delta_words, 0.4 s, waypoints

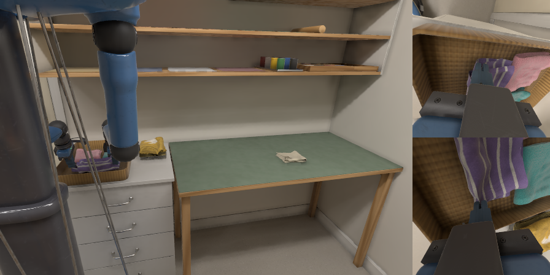R -462 563 1089, -12 95 28, -21 -30 93, 3. L -667 561 1044, -6 96 29, -21 -30 93, 2. Base. Camera 620, 1 36 93, 100 -2 0

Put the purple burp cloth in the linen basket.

R right 4 down 12 near 18 tipnear 3 tipright 1 open 3 L right 4 down 12 near 17 tipnear 3 tipright 1 close 2 B500500500
